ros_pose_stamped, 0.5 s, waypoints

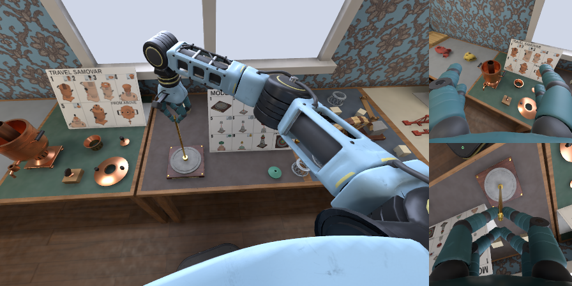R 567 -32 296, 0 0 -100, 62 78 0, 2, tips 18 -9 130, 19 9 131, -19 5 130, -19 -5 130. L 471 501 508, 91 16 -38, 17 -98 0, 112, tips 19 66 131, 19 -66 131, -19 -66 131, -19 66 131. Base. Head -18 54. Camera 124 -20 721, 56 -18 -81, -31 -95 0
right_pose: {position: {x: 0.5670, y: -0.0321, z: 0.2962}, orientation: {x: 0.328, y: 0.945, z: 0.001, w: 0.002}}
right_gripper: {position: 0.0019}
right_thumb: {thumb_x: 0.0183, thumb_y: -0.0088, thumb_z: 0.1303}
right_index: {index_x: 0.0186, index_y: 0.0092, index_z: 0.1307}
right_middle: {middle_x: -0.0186, middle_y: 0.0049, middle_z: 0.1301}
right_ring: {ring_x: -0.0186, ring_y: -0.0055, ring_z: 0.1300}
left_pose: {position: {x: 0.4707, y: 0.5009, z: 0.5085}, orientation: {x: -0.826, y: -0.073, z: -0.556, w: 0.047}}
left_gripper: {position: 0.1117}
left_thumb: {thumb_x: 0.0186, thumb_y: 0.0661, thumb_z: 0.1311}
left_index: {index_x: 0.0186, index_y: -0.0660, index_z: 0.1311}
left_middle: {middle_x: -0.0186, middle_y: -0.0660, middle_z: 0.1311}
left_ring: {ring_x: -0.0186, ring_y: 0.0661, ring_z: 0.1310}
base: {forward: 0.0000, left: 0.0000, turn_left: 0.000}
head: {pan: -0.315, tilt: 0.943}

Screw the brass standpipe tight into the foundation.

right_pose: {position: {x: 0.5457, y: -0.0384, z: 0.2966}, orientation: {x: 0.830, y: 0.558, z: 0.002, w: 0.002}}
right_gripper: {position: 0.0000}
right_thumb: {thumb_x: 0.0186, thumb_y: 0.0057, thumb_z: 0.1235}
right_index: {index_x: 0.0186, index_y: -0.0142, index_z: 0.1179}
right_middle: {middle_x: -0.0186, middle_y: -0.0161, middle_z: 0.1178}
right_ring: {ring_x: -0.0186, ring_y: 0.0145, ring_z: 0.1180}
left_pose: {position: {x: 0.4700, y: 0.5016, z: 0.5084}, orientation: {x: -0.826, y: -0.070, z: -0.557, w: 0.046}}
left_index: {index_x: 0.0186, index_y: -0.0662, index_z: 0.1310}
left_middle: {middle_x: -0.0186, middle_y: -0.0662, middle_z: 0.1310}
left_ring: {ring_x: -0.0186, ring_y: 0.0662, ring_z: 0.1310}
base: {forward: 0.0000, left: 0.0004, turn_left: 0.000}
head: {pan: -0.315, tilt: 0.941}
